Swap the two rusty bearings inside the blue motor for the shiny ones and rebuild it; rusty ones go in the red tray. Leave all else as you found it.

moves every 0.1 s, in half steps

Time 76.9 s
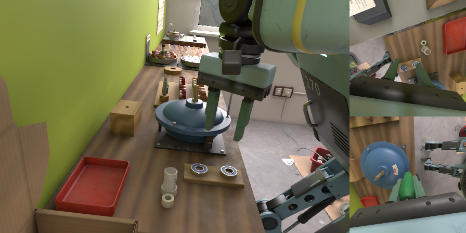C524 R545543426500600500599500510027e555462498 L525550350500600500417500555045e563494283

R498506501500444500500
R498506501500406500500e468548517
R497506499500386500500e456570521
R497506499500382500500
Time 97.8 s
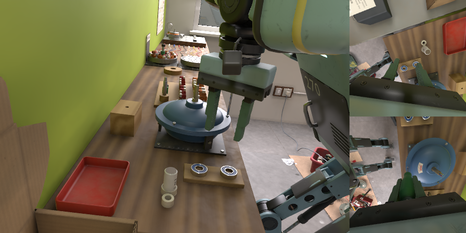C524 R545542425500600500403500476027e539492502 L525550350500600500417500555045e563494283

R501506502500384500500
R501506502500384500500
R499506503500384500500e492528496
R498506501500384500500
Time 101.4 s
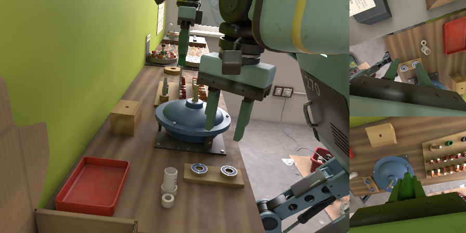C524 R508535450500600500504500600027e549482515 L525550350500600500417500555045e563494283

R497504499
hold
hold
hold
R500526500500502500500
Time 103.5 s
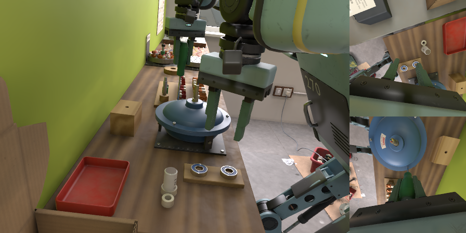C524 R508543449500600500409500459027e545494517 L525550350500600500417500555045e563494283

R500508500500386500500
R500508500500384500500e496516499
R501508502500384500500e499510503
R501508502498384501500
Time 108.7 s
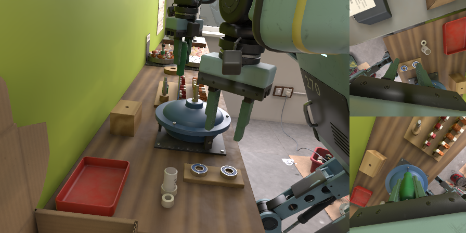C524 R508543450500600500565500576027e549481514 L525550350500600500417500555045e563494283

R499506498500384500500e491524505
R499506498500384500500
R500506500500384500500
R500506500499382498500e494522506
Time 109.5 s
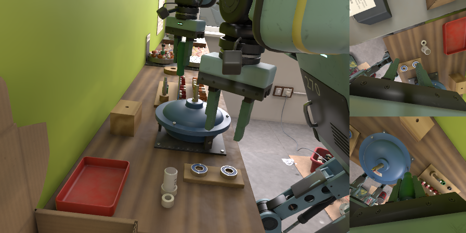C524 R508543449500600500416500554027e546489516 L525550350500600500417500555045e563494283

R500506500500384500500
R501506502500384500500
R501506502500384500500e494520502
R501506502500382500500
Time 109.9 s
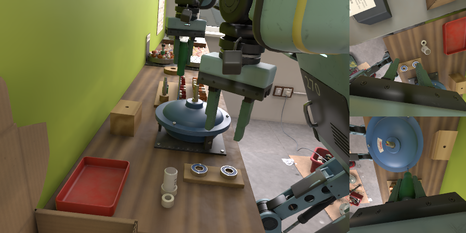C524 R508543449500600500404500472027e545493517 L525550350500600500417500555045e563494283

R501506502500382500500e496514501
R501506502500384500500
R499506503500384500500
R498506501500382500500e496516499
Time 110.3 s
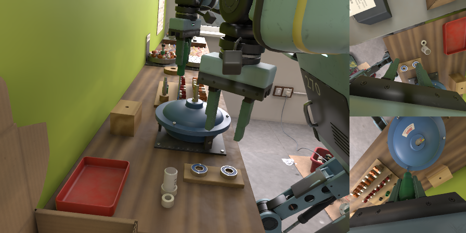C524 R509542449500600500449500414027e544497517 L525550350500600500417500555045e563494283

R498506501501384502500
R498506501501392502500
R498506501500430500500
hold
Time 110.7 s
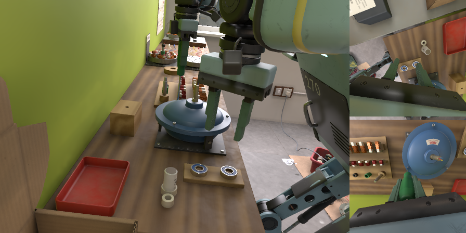C524 R509542450501600501518500402027e544499517 L525550350500600500417500555045e563494283

hold
R500508500499498503500
hold
hold
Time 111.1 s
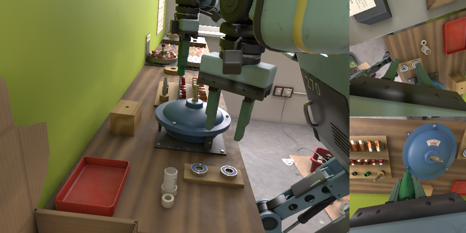C524 R509542450500600500520500402027e544499517 L525550350500600500417500555045e563494283

R497496499
R497486499500508500500
R499478498500546500500e503480497
R502478499500586500500e506474498
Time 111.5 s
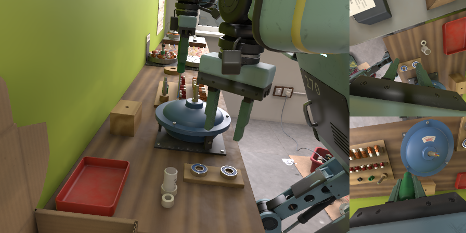C524 R508540449500600500506500400027e544497517 L525550350500600500417500555045e563494283

R502480499500604500500e506476498
R502482499500608500500e506478498
R499482498500608500500e508474499
R499482498500608500500e507474496
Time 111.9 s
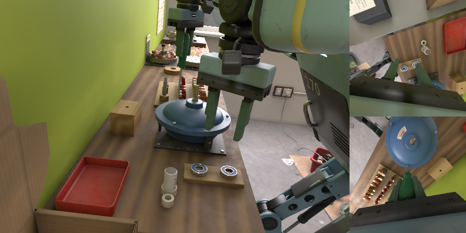C524 R509536449500600500427500432027e545492516 L525550350500600500417500555045e563494283

R499490498500610500500e508476497
R497496499500610500500e506482498
R498498501500610500500
R498500501500610500500
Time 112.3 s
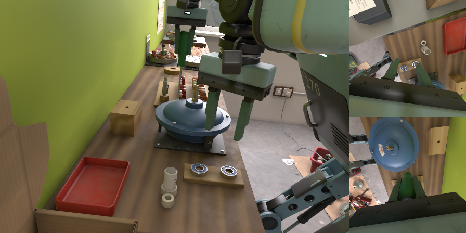C524 R508535449500600500400500506027e547488516 L525550350500600500417500555045e563494283

R498500501500610500500e508478497
R498500501500610500500
R498500501500610500500
R499500503500608500500e509478497
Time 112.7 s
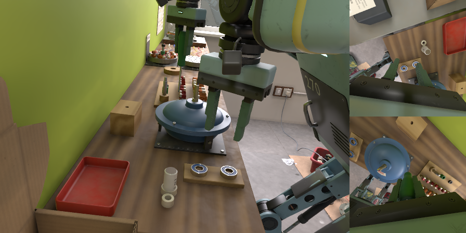C524 R508535449500600500436500577027e548484515 L525550350500600500417500555045e563494283

R499498503500608500500
R499498503500610500500
R499500503500610500500
R501500502500608500500e510474492
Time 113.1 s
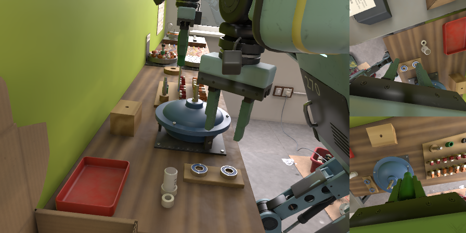C524 R508535450500600500511500599027e550480514 L525550350500600500417500555045e563494283

R501500502500610500500
R501498502500610500500
R503500501499610498500e512474492
R503500501499608498500
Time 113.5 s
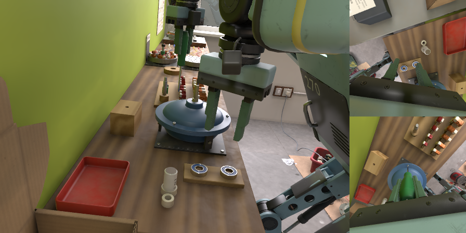C524 R508535450500600500580500560027e552474513 L525550350500600500417500555045e563494283

R503498501500594500500e502498499
R501500502502576499500e491522510
R501500502500552500500
R500500500500530500500
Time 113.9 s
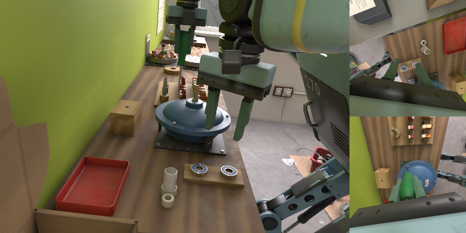C524 R508535450500600500599500515027e552475514 L525550351500600500417500555045e563494283

R502500499500512500500
R500500500500504500500
hold
hold
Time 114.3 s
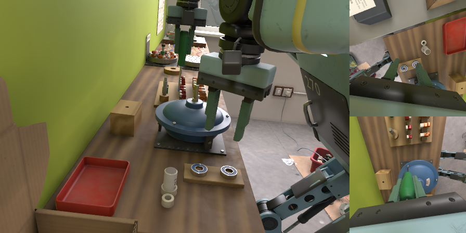C524 R508535450500600500599500511027e552475513 L525550350500600500417500555045e563494283

R499524498500496500500
R501546497500494500500
R501542497
R500522500500498500500
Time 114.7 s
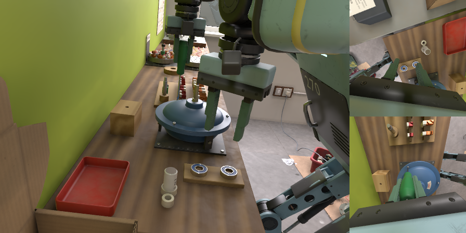C524 R508542450500600500599500514027e551478514 L525550350500600500417500555045e563494283

R500510500500494500500
R500506500500482500500
R498506501500444500500
R497506499500406500500
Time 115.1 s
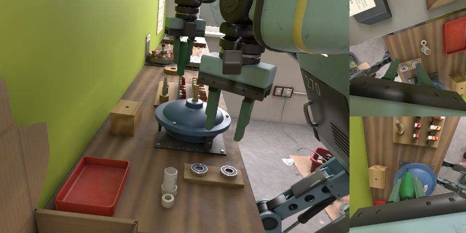C524 R508543450500600500591500541027e550479514 L525550350500600500417500555045e563494283

R497506499500388500500
R497506499498384501500
R497506499497384499500e494522506
R499506498498382501500
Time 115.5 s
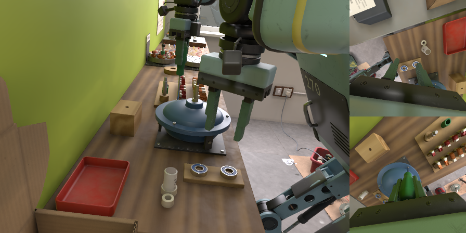C524 R508542450500600500529500596027e548484515 L525550350500600500417500555045e563494283

R501506497500382500500
R499506498500384500500
R499506498499384498500
R500506500497382499500e496520506
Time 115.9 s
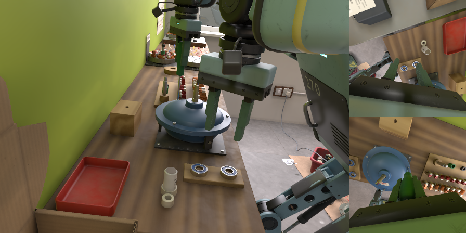C524 R508542449500600501456499590027e546489516 L525550350500600500417500555045e563494283

R502506499497382499500
R502506499498384501500
R502506499500382500500
R500506500499382498500e497514503
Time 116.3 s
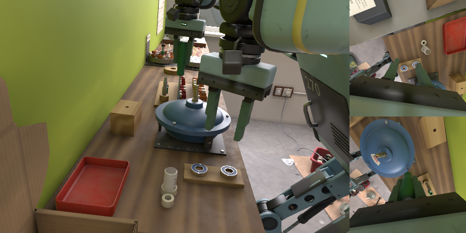C524 R508542449500600500401500514027e545493516 L525550350500600500417500555045e563494283

R501506502499384498500
R501506502500384500500
R501506502500382500500
R501506502500382500500
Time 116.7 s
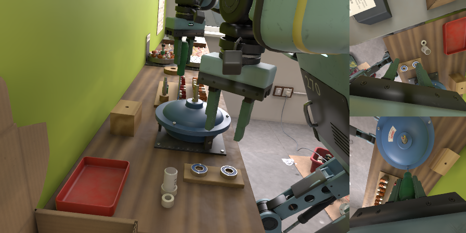C524 R508542449500600500424500435027e544496517 L525550350500600500417500555045e563494283

R499506503500382500500e499512504
R499506503498382501500
R498506501500382500500
R498506501500390500500
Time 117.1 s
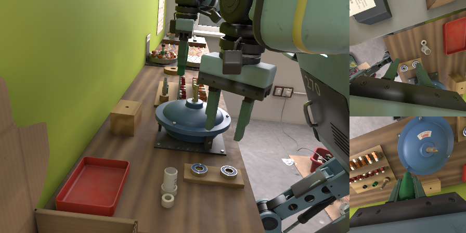C524 R509542449500600501499501400027e544499517 L525550350500600500417500555045e563494283

R498506501498430501500
R498506501498474501500
hold
hold
R497496499
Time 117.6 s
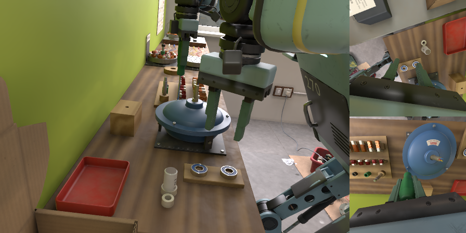C524 R509542450501600500520500402027e543500517 L525550350500600500417500555045e563494283

R497486499498506501500
R499478498498544501500e504480499
R502478499501586502500e506474500
R502480499502606499500e505474496
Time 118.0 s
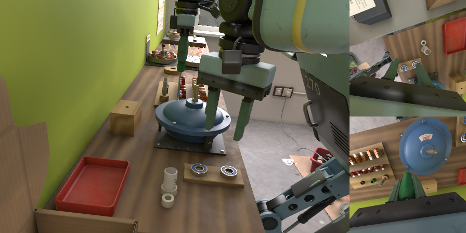C524 R508539449500600500498500400027e544497517 L525550350500600500417500555045e563494283

R501482497500608500500e505476496
R499482498500608500500e505476496
R501484497500608500500e505478496
R499488498500610500500e508474497
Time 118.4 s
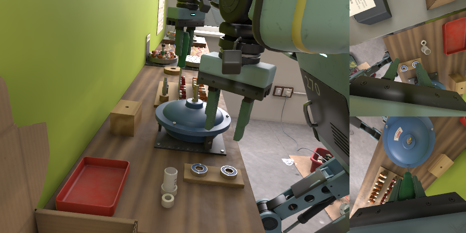C524 R509535449500600500420500440027e545492516 L525550350500600500417500555045e563494283

R498496501500610500500
R498498501500610500500
R498500501500608500500
R498500501500608500500e508478497
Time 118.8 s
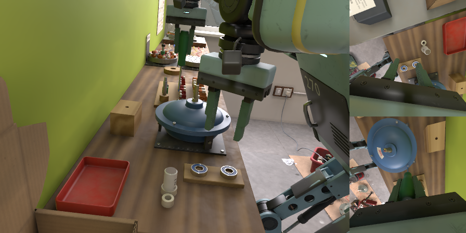C524 R508535449500600500401500516027e546488515 L525550350500600500417500555045e563494283

R498500501500610500500
R498498501500610500500
R498500501500608500500
R499500503500610500500e510478499
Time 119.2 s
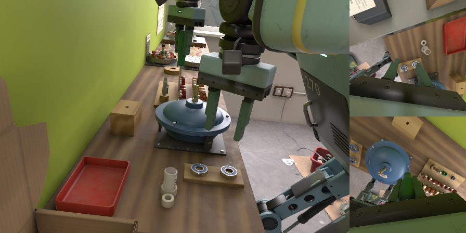C524 R508535449500600500444500583027e548484515 L525550350500600500417500555045e563494283

R499500503500610500500
R501498502500610500500
R501498502500610500500e509478495
R501500502499608498500
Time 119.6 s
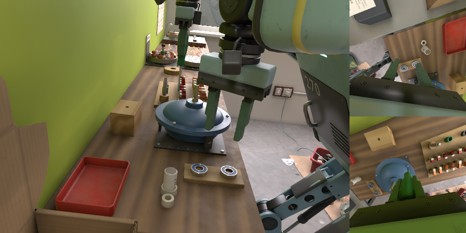C524 R508535450500600500522500598027e550480514 L525550350500600500417500555045e563494283

R501500502500608500500
R501500502500610500500e512472492
R503498501500608500500
R503498501500594500500e504494501
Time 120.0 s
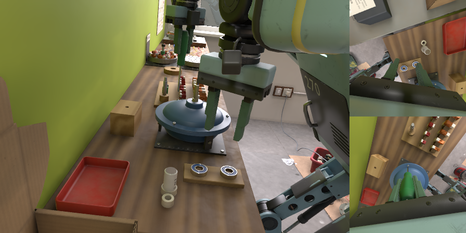C524 R508535450500600500586500552027e552474513 L525550350500600500417500555045e563494283

R503500501499576498500
R501502502499552498500
R500498500500530500500
hold
